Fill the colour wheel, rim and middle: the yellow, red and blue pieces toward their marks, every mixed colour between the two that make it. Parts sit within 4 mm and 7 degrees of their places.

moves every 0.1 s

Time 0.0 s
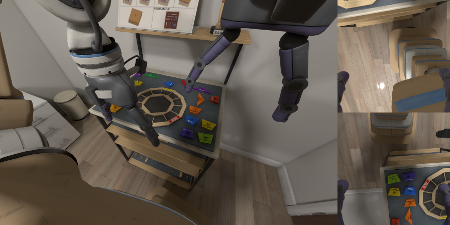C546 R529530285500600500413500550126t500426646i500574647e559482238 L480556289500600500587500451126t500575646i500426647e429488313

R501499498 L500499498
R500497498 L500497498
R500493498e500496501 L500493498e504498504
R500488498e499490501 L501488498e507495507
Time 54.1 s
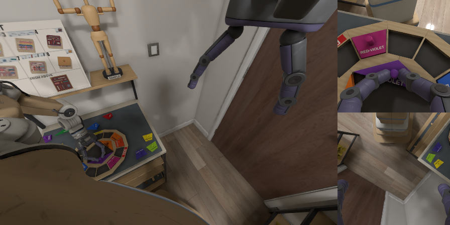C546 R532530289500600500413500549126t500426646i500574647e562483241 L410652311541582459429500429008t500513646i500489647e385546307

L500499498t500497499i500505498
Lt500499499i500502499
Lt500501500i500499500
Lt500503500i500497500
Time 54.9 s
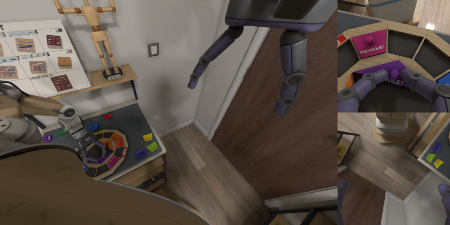C546 R532530289500600500413500549126t500426646i500574647e562483241 L410652311541582459429500429017t500518646i500484647e385547307

L500497499t500505500i500493500
L497489498501501500500t500506500i500493500
L493480497502504501500t500505500
L481476496505510501500
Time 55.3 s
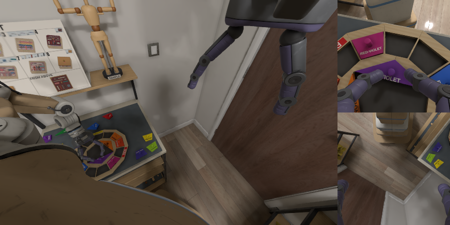C546 R532530289500600500413500549126t500426646i500574647e562483241 L408647311538583460426501432030t500523646i500477647e383545304

L467477496508517502500
L455485495509524502500
L448494494509529503500
L444498494508532504500
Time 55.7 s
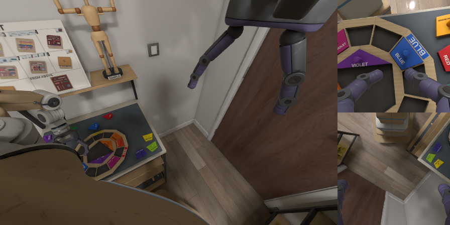C546 R532530289500600500413500550126t500426646i500574647e562483241 L387642310521589461407506464031t500524646i500476647e379542298

L443498493507533505500
L446499493505531505500
L451499493503528504500
L462502495502522503500
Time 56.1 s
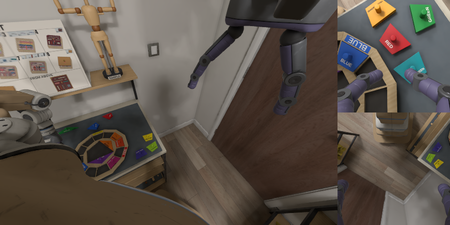C546 R532530289500600500413500549126t500426646i500574647e562483241 L365643308500593462400503506031t500524646i500476647e378541297

L473504497501516503500
L484505497500510503500
L492505498500505502500
hold
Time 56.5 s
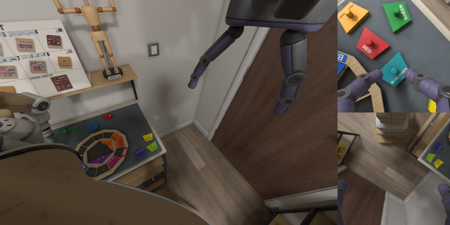C546 R532530289500600500413500549126t500426646i500574647e562483241 L358645307493593463402501519031t500524646i500476647e379542298

hold
hold
L501509497501501500500t500496500i500505500
L501519497
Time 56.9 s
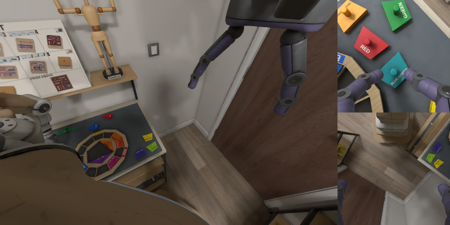C546 R532530289500600500413500549126t500426646i500574647e562483241 L358649307493593463402500519026t500522646i500479647e379542299

L500518498t500496500i500505500
L500512499t500496500i500505500
L501507498t500496500i500505500
L501503498501500501500t500496500i500505500
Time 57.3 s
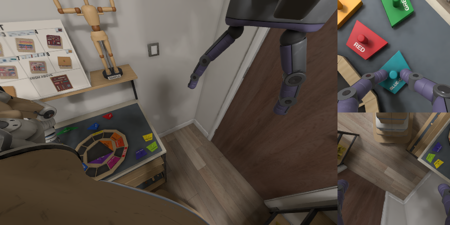C546 R532530289500600500413500549126t500426646i500574647e562483241 L358654307493593463402500520015t500517646i500485647e382545302

Lt500496500i500505500
Lt500496500i500505500
Lt500496500i500505500
L501497499t500499500i500503499
L502489499500503500500t500495498i500509496
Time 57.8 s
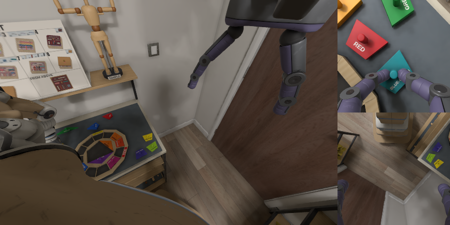C546 R532530289500600500413500550126t500426646i500574647e562483241 L358654307492593464402500520009t500514646i500488647e382545302

L504480498500507500500t500491496i500514493
L510473498500517500500t500494497i500508496
L516471499500527500500t500494497i500509496
L519476500500535500500t500493497i500511496
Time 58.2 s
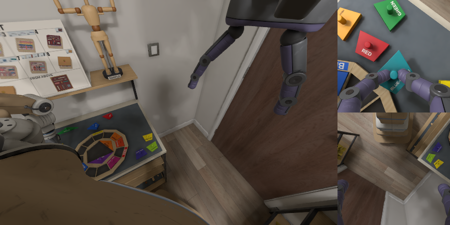C546 R532530289500600499413500549126t500426646i500574647e562483241 L362644307484593467409499542008t500513646i500489646e377539294

L520484500499538500500t500492497i500513495
L520493500499539500500t500491496i500514494
L520497499500540500500i500512495
L520498499500538500500i500514494
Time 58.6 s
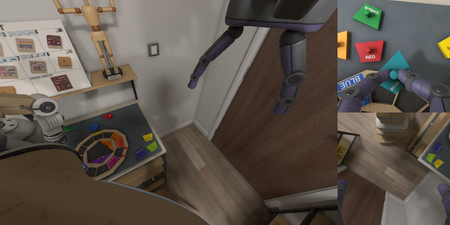C546 R532530289500600499413500550126t500426646i500574647e562483241 L369641308468593481447499585007t500513645i500489646e375536290

L520499498500538500500t500490496i500515493
L520503498500539500500e498501496
L518507498500537499500
L515511499500530499500
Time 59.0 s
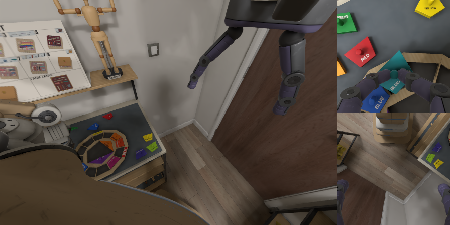C546 R532530289500600500413500549126t500426646i500574647e562483241 L377643309463593501502500600007t500513645i500489646e375535289

L511513498500523500500
L507512499500513500500
L503509499501506500500
L501504498t500492497i500512495
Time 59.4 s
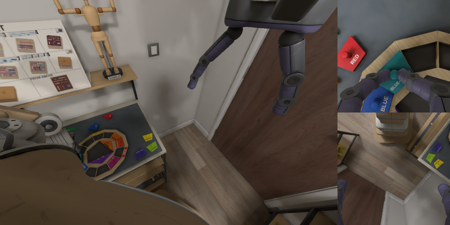C546 R532530289500600500413500549126t500426646i500574647e562483241 L380648309464593509524500597007t500513645i500489646e376537291

Lt500495498i500507497
L501498498500500499500t500496499i500506498
hold
hold
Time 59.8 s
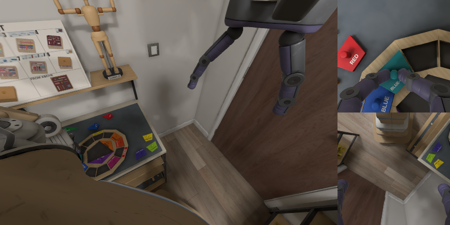C546 R532530289500600500413500549126t500426646i500574647e562483241 L381649309464593509525500597008t500513646i500488647e376537291

hold
hold
hold
L501499500
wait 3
L500500498500501500500
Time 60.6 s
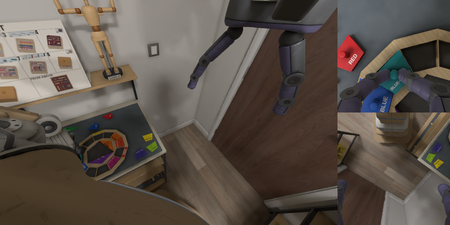C546 R532530289500600500413500549126t500426646i500574647e562483241 L381649309464593510525500597008t500513646i500488647e376537291

L500501498500502501500
L500502499
L500502499
L500503499
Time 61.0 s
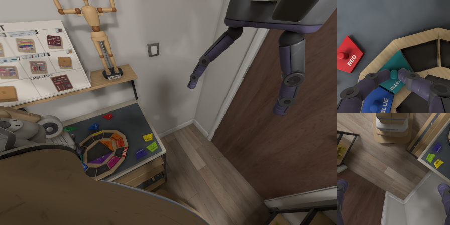C546 R532530289500600500413500549126t500426646i500574647e562483241 L380650309464593510527500596008t500513646i500488647e376538292

L501503499
L501502498
L500502498t500496498
hold
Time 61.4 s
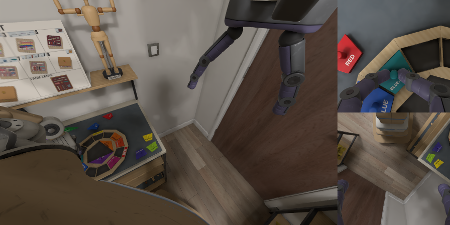C546 R532530289500600500413500549126t500426646i500574647e562483241 L380652309464593510527500596008t500513646i500488647e377539294

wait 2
L501499499t500498499i500503499
L501500499t500500501i500500501
L501499499t500502500i500498500
L500497499t500504500i500495500
L499491497500499499500t500511500i500488500
